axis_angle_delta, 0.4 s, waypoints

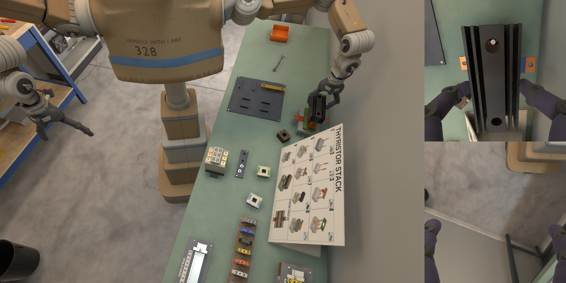R 314 -352 290, 0 0 -100, 0 100 0, 126, tips 0 -74 146, 0 74 147. L 185 628 155, -1 -1 -100, 39 92 -1, 52, tips 0 34 146, 0 -34 147. Base. Camera 773 87 918, -51 6 -86, 12 99 -1

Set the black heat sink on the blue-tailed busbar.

right position: 0.0 0.0 0.0; rotation: 0.68 -0.73 0.08 0.1
left position: -0.1 0.0 -2.8; rotation: 0.55 0.12 0.82 0.6; gripper: 3.7; thumb: 0.0 -1.9 -0.5; index: 0.0 2.8 -0.8
base: 0.0 0.0 0.0
